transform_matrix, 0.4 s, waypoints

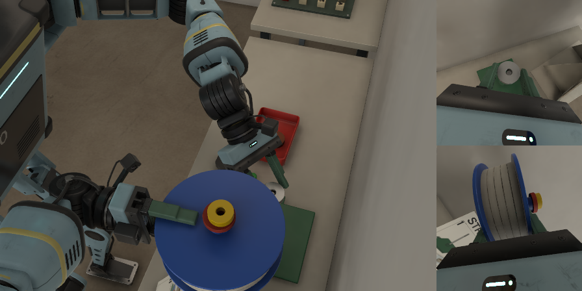R 537 -104 346, 100 6 0, 0 -1 100, 62. L 623 77 210, 58 -39 -71, -56 -83 0, 47. Base. Camera 717 -392 1020, -23 54 -81, 95 32 -5
right matrix: -0.059 -0.001 0.998 0.537 0.998 -0.006 0.059 -0.104 0.006 1.000 0.001 0.346; gripper: 0.062
left matrix: 0.593 -0.557 0.582 0.623 -0.397 -0.831 -0.390 0.077 0.700 0.000 -0.714 0.210; gripper: 0.047
base: 0.000 0.000 0.000

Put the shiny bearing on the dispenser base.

right matrix: -0.059 -0.023 0.998 0.536 0.998 -0.008 0.059 -0.104 0.006 1.000 0.023 0.349; gripper: 0.022
left matrix: 0.591 -0.557 0.584 0.623 -0.397 -0.831 -0.390 0.076 0.702 -0.001 -0.712 0.115; gripper: 0.037
